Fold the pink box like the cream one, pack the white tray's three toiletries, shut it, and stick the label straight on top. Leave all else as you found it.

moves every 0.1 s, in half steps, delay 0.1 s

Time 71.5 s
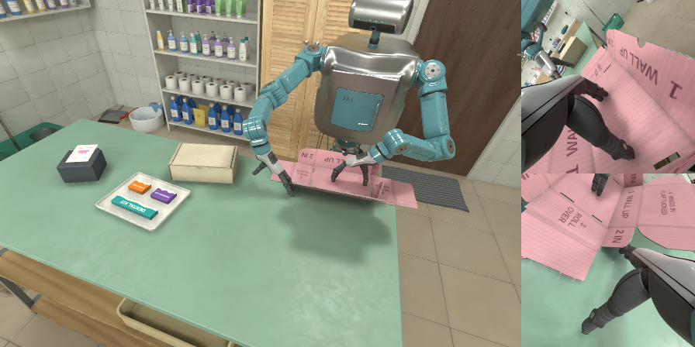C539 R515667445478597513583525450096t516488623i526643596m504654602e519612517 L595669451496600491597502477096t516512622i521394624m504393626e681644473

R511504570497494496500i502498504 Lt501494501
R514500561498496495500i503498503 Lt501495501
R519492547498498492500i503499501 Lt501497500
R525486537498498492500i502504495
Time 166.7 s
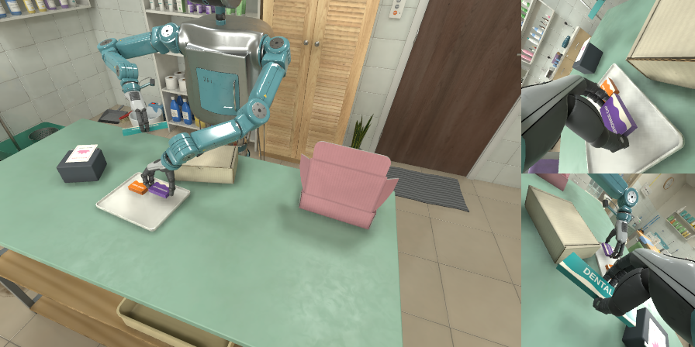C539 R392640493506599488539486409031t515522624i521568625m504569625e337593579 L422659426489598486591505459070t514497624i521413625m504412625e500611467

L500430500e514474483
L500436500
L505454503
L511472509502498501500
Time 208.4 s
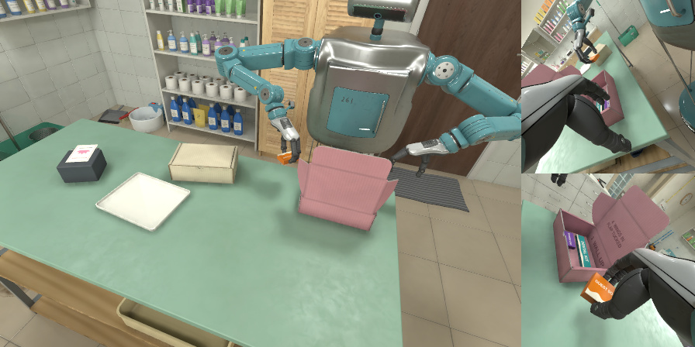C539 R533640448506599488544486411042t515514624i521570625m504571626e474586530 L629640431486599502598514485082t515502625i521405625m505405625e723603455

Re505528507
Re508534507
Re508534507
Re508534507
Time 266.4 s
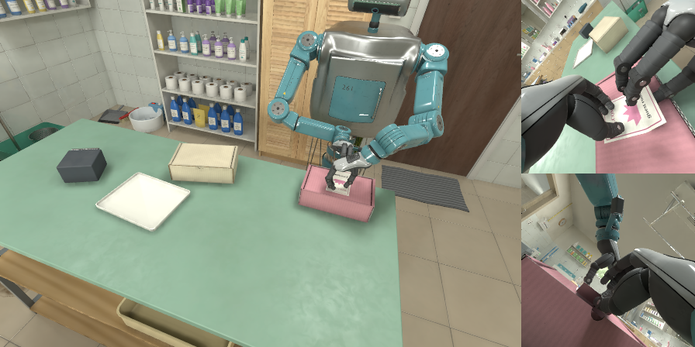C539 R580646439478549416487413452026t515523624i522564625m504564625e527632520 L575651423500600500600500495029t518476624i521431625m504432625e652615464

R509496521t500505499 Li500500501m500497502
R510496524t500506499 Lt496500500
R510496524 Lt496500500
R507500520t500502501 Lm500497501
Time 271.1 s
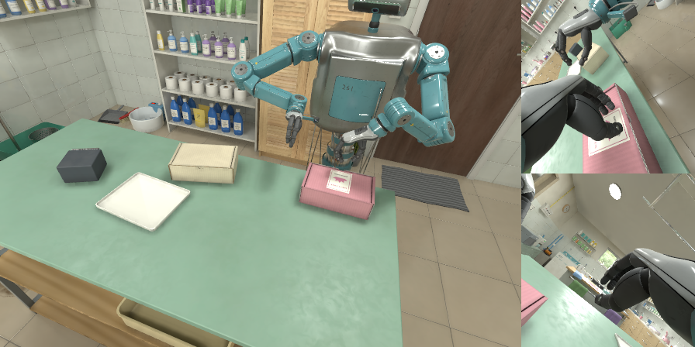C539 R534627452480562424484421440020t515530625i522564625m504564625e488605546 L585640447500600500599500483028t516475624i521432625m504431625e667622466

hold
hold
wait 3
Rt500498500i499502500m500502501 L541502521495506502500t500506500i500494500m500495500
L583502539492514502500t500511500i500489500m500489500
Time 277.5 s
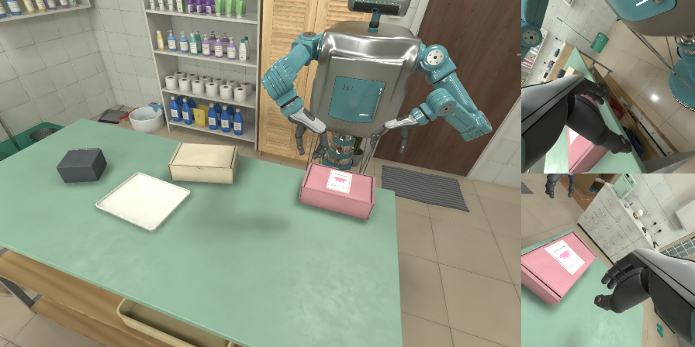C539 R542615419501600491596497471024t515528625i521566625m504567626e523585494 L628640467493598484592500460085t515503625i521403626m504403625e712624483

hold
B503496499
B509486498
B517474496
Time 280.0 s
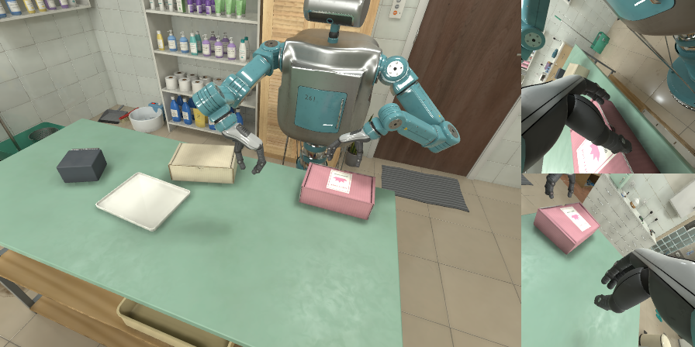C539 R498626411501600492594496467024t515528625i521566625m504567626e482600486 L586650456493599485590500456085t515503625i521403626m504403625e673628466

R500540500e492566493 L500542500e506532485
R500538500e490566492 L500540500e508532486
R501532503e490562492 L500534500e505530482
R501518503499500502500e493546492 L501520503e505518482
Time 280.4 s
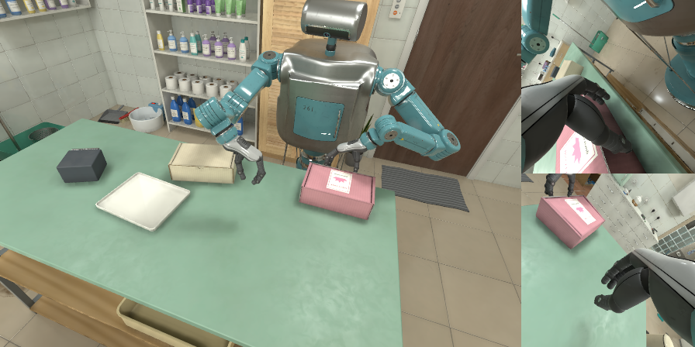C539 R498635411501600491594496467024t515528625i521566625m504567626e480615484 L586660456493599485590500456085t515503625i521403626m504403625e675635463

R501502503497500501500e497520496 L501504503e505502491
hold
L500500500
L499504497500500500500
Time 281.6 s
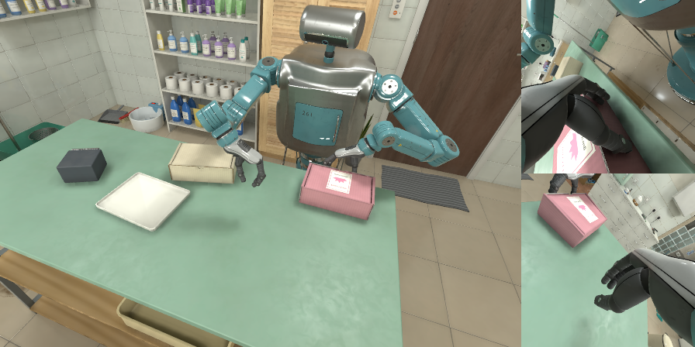C539 R499637412500600490594496467024t515528625i521566625m504567626e479620484 L584663452492598482590500456085t516503625i521403626m504403625e674638460

L490500472496500503500
L488500468494500503500m501500500
L484500459494500503500
L482500446491500504500
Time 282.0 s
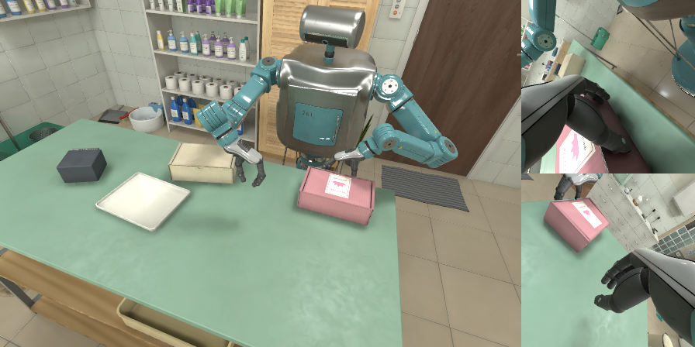C539 R499637412500600490594496467024t515528625i521566625m504567626e479620484 L581662446490597479590500456085t516503625i521403626m504403625e671639458

L477500435488500505500
L473500425487500507500m499500500
L468498418486498508500
L467498411484498507500
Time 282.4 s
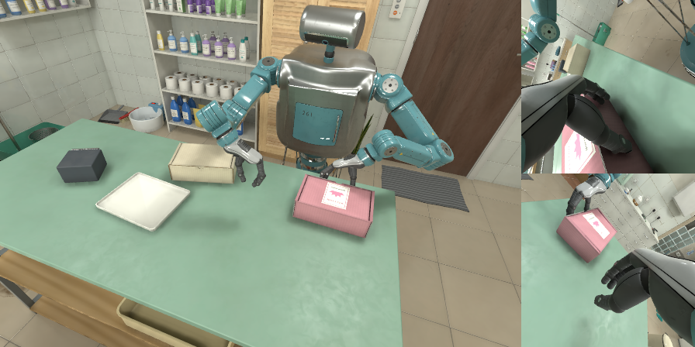C539 R499637412500600490594496467024t515528625i521566625m504567626e479620484 L577662432486595472590500456085t516503625i521403626m505403625e666640454

L467500406483500506500
L466500405482500508500
L466500405482498508500
L466498405482498508500
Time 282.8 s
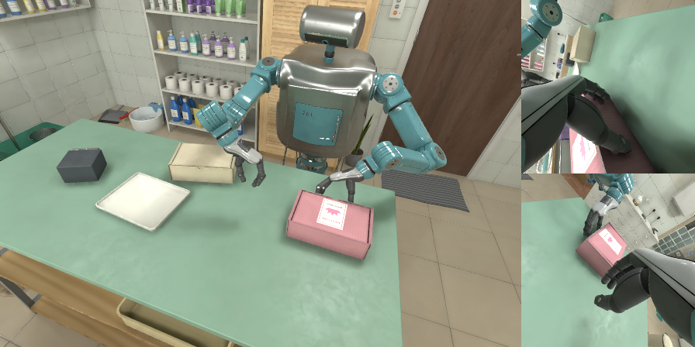C539 R499637412500600490594496467024t515528625i521566625m504567626e479621484 L569662412481590461590500456085t516503625i521403626m504403625e657640449

L466498408483500509500
L470500415484500507500
L472500423485498506500
L475500434487498507500
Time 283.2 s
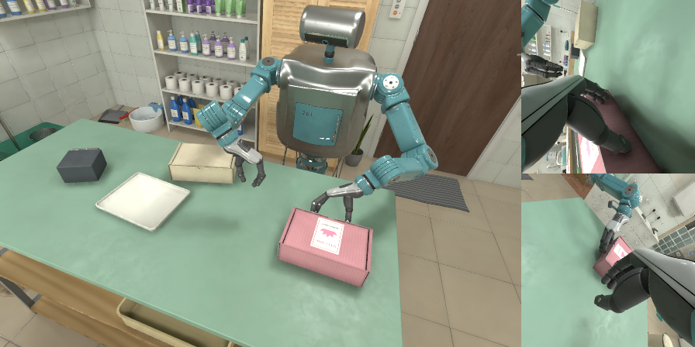C539 R498637412500600490594496467024t515528625i521566625m504567626e479621484 L562662391476584451590500456085t516503625i521403626m504403625e646639445

L480500445488498505500
L485500457491498504500
L489500466494500503500
L492500473494500503500
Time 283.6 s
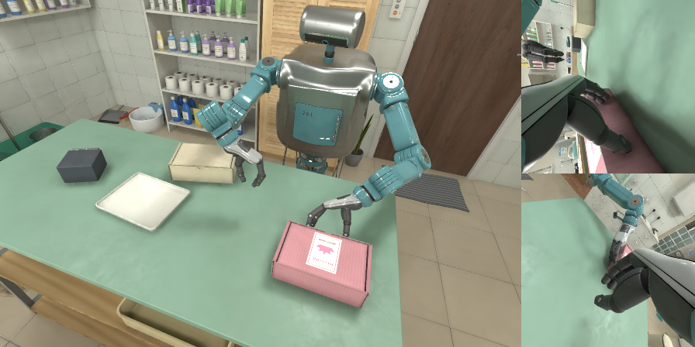C539 R499637412500600490594496467024t515528625i521566625m504567626e479621484 L557662379474579444590500457085t516503625i521403626m504403625e639637442

L493500480
L493500487497498501500
L497500494
hold
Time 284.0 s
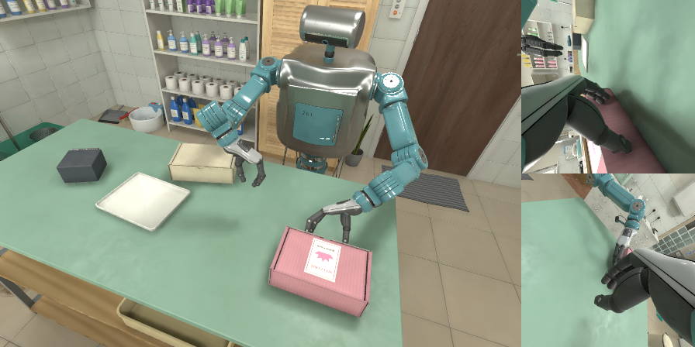C539 R499637412500600490594496467024t515528625i521566625m504567626e479621484 L556661374473577442591500457085t516503625i521403626m504403625e636636441

hold
R498500499 L506486517t500496500i500504500m500505500
L513470535t500490500i500509500m500510500
R501500498e493492501 L514462540504500497500t500489500i500510500m500512500
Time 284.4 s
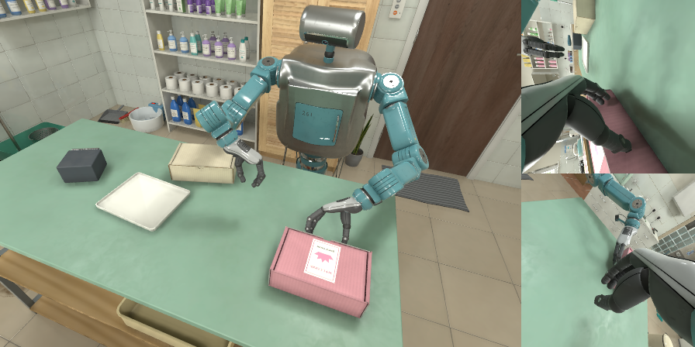C539 R498637411501600490594496467024t515528625i521566625m504567626e479620484 L556659376473576441591500458080t515501625i521406626m504406625e637637441

Re490492501 L510460535511498497500t500490500i500510500m500512500
R498502499 L504456530519498495500t500490500i500510500m500512500
L501454528528496490500t500490500i500510500m500512500
R498500499 L495450525539494487500t500491500i500511500m500512500
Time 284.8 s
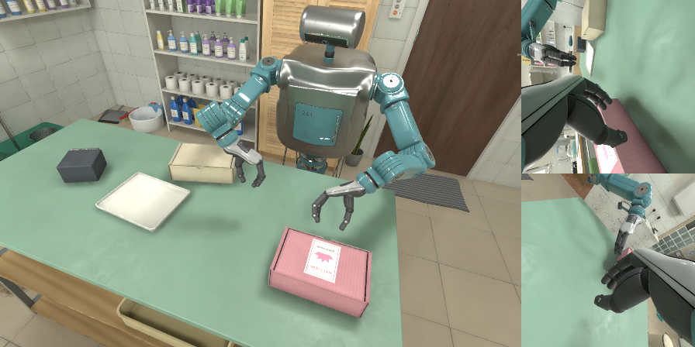C539 R498637411500600490594496467024t515528625i521566625m504567626e478619484 L558650384476583449591501459053t516488625i521419626m504421625e641634440

R498500499 L490448522548494483500t500491500i500513500m500511500
L487446516555494480500t500490500i500507500m500505500
R499500497502500501500 L484448512556492481500t500498500
L489466508537494486500t500488497i499510497m500505498
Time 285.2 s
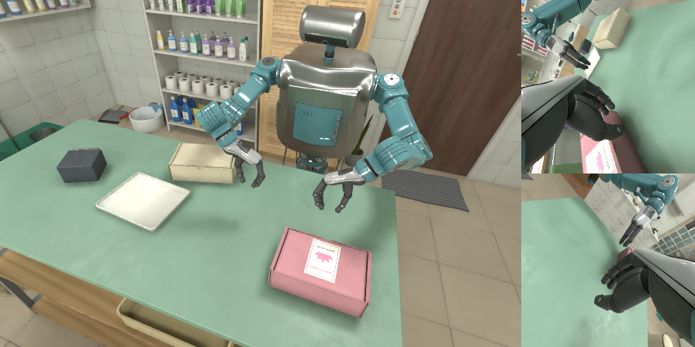C539 R498637411500600491594496467024t515528625i521566625m504567626e478619484 L557640389490598482594503465030t516477625i521431626m504432626e630622434

R500500500 Lt500498500i500502500m500502500
Lt500494499i500504499m500502500
Lt501485496i500509498m500505499
Lt500501500i500498500m500499500
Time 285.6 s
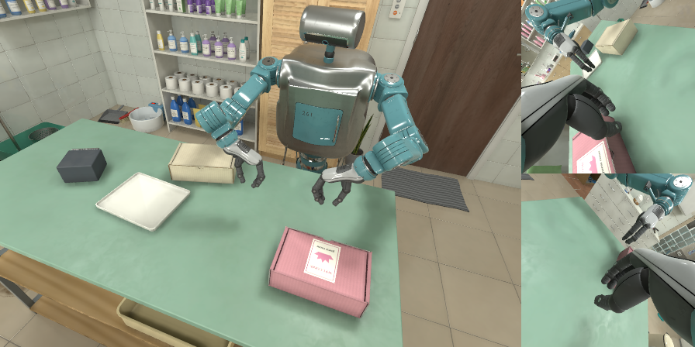C539 R498637411500600491594497467024t515528625i521566625m504567626e479619484 L556637391494600493594503467022t515472624i521436625m504435625e623615433

Li500495501 B501496499
B503488498
B505478497
B507469496
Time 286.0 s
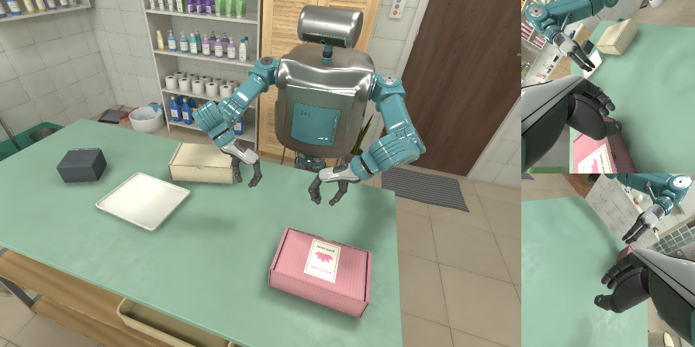C539 R494637411500600491594497466024t515528625i521566625m504567626e476619484 L552637391494600493594504467023t515472624i521434625m504434625e621615433

B509461496
B511454495
B513448493
B514443492
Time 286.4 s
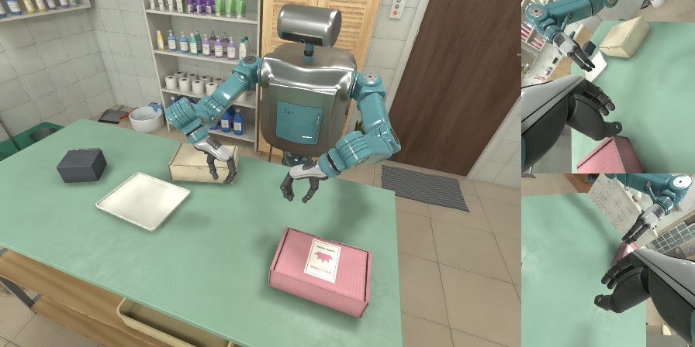C539 R473637415500600491594497465024t515528625i521566625m504567626e458619487 L531637394494600493594503465024t515473624i521434625m504434625e602615434

B514440492
B515437492
R500500500 B515435492
B515435492
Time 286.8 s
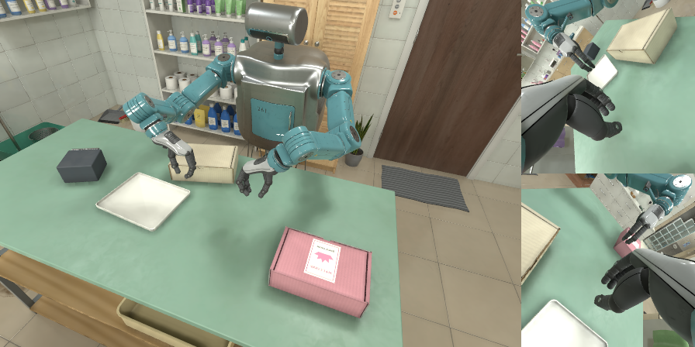C539 R441637421500600491593497462024t515528625i521566625m504567626e429619494 L499637398493600493593503463024t515473624i521434625m504434625e572615437

B515436492
B515438492
B514442493
B513447494
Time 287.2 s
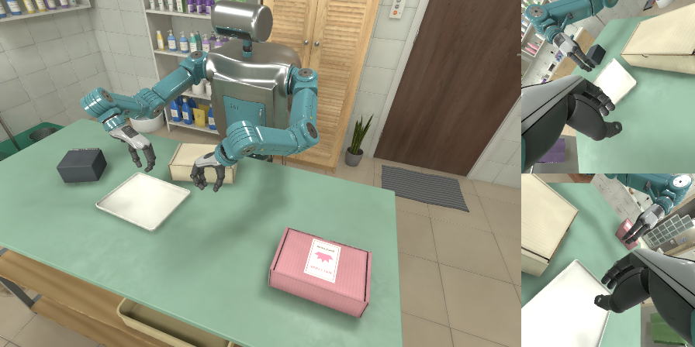C539 R409637428499600491592497460024t515528625i521566625m504567626e398619501 L465637404493600493592503460024t515473624i521434625m504434625e539615440

B511453494
B509459495
B508466496
B506475497
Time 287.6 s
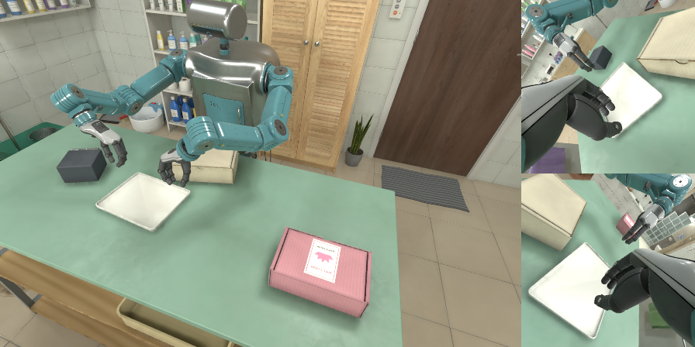C539 R388637433499600491591497459024t515528625i521566625m504567626e375619507 L444637408493600493591503459024t515473624i521434625m504434625e515615444

B504484497
B502492499
hold
hold
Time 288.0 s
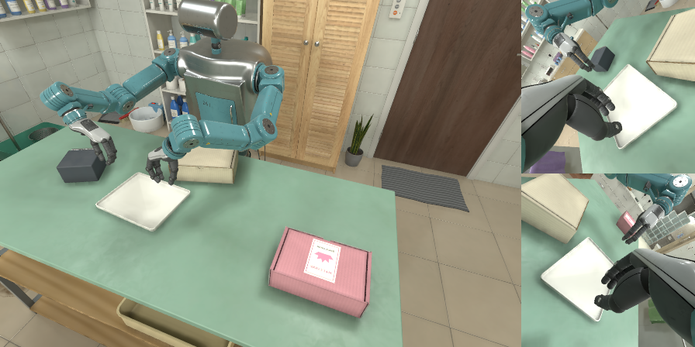C539 R379637435499600491591497458024t515528625i521566625m504567626e366619509 L435637410493600493591503458024t515473624i521434625m504434625e506615445

hold
hold
R495532502 L495532502
R492562502 L490564501
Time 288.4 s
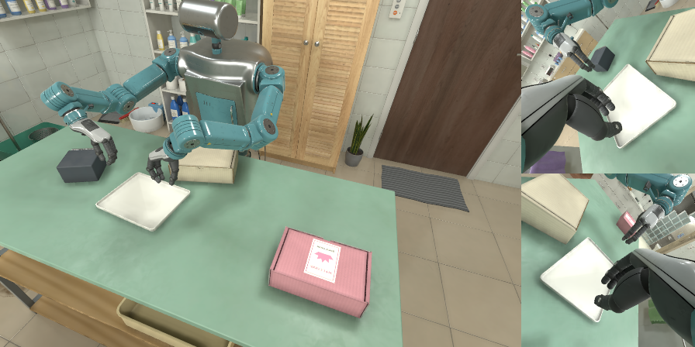C539 R379638435499600491591497458024t515528625i521566625m504567626e367619509 L435637409493600493591503458024t515473624i521434625m504434625e506615445

R492572502 L490574501
R494562503498500499500 L493564501
R498556503 L497558501
R500552500 L500554500
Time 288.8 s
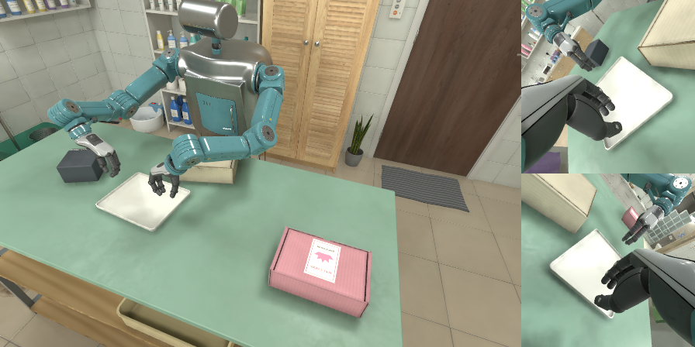C539 R378652436500600491591496458024t515528625i521566625m504567626e366626512 L433652410493600493591503458024t515473624i521434625m504434625e506622447

R500548500 L501548498
R500540500 L501540498500502500500
R500524500 L500524500
hold
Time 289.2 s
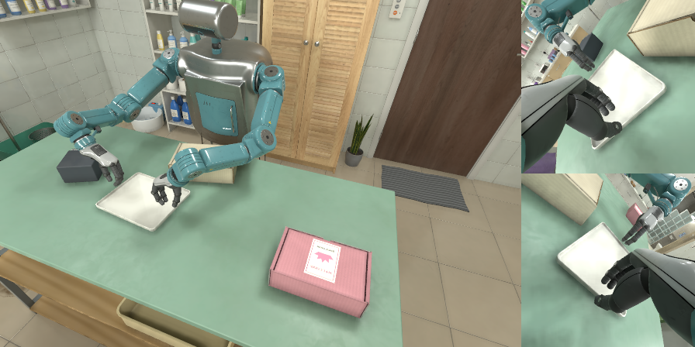C539 R378662436500600491591496458024t515528625i521566625m504567626e367630514 L434662410493600493591503458024t515473624i521434625m504434625e506626449

hold
hold
hold
R501512498 L502512501
R503524499 L503524499
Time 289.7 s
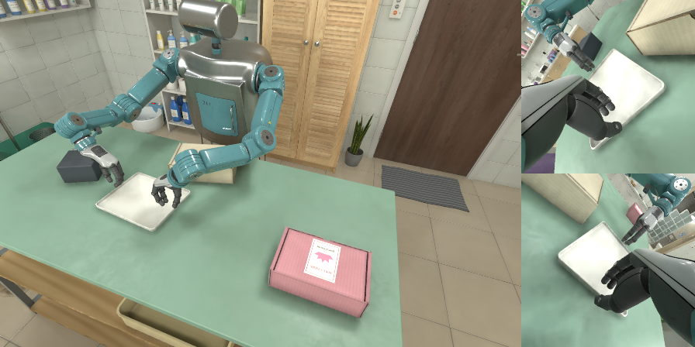C539 R378662436500600491591496458024t515528625i521566625m504567626e367631514 L433662410493600493591503458024t515473624i521434625m504434625e506627449

R503530499 L504530497
R503528499 L503526499
R503516499 L503516499
hold
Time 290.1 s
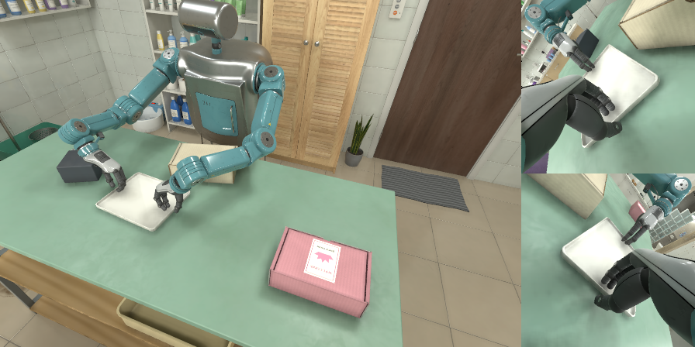C539 R378668435500600491591496458024t515528625i521566625m504567626e368633514 L434668409493600493591503458024t515473624i521434625m504434625e506629450

Ri501500500
hold
R500502500
hold
Rt500506500i500496500m500494500 Lt500496500i500504500m500504500
hold
Ri500495500m500494500 Lt500496500i500505500m500505500
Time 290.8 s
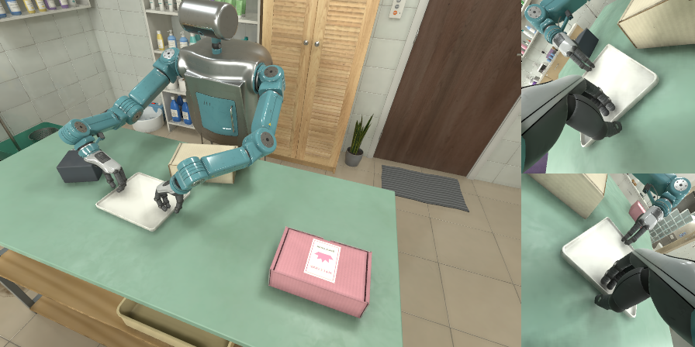C539 R379668435500600490591496458022t515529625i521565625m504565626e369633514 L434668409493600493591503458023t515472624i521434625m504435625e506629450

Rt500505500i500495500m500494500 Lt500497500i500505500m500505500
Rt500505500i500495500m500494500 Lt500497500i500505500m500505500
Rt500505500i500494500m500494500 Lt500497500i500505500m500505500
Rt500505500i500494500m500494500 Lt500497500i500506500m500505500
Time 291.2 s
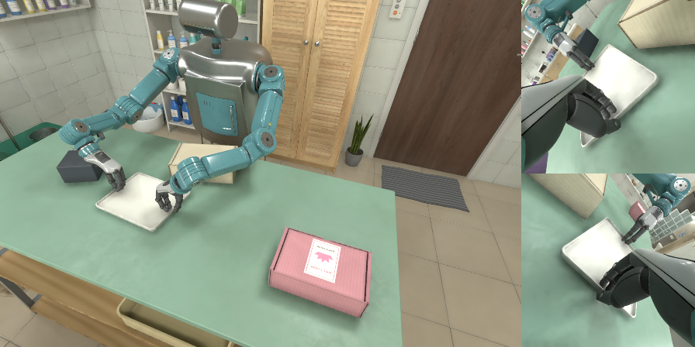C539 R379668435500600490591496458006t515537625i521559626m504556626e369633514 L434668409493600493591504458011t516467624i521441626m504442625e506629450

Rt500505499i500493499m500499499 Lt499497500i500506500m500505500
Rt500504500m500497499 Lt499496500i500506499m500505500
Rt501507497i499495498m500495497 Lt500498500i500503499m500500499
Rt502514494i499491496m500492496 Lt501491497i499506497m500501498
